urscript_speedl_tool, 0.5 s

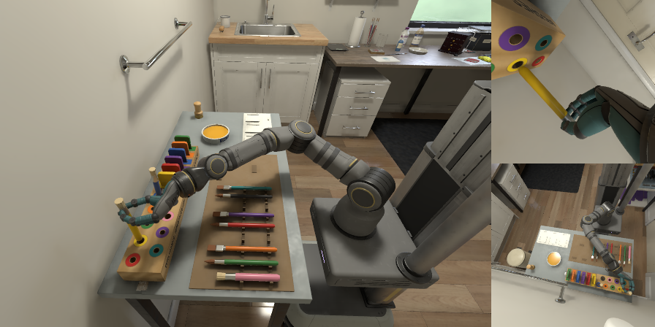R -253 409 303, -99 -1 -12, 12 4 -99, 10, tips 13 27 104, 19 51 105, 5 50 105. Base. Camera 577, 1 66 75, 100 -1 0

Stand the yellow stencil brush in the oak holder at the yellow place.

speedl(in_tool([0.023, 0.001, 0.000, 0.00, 0.00, -0.01]), a=5)
rq_move(255)
set_thumb([0.000, 0.000, 0.000])
set_index([0.000, 0.000, 0.000])
set_middle([0.000, 0.000, 0.000])
set_base([0.000, 0.000, 0.000])
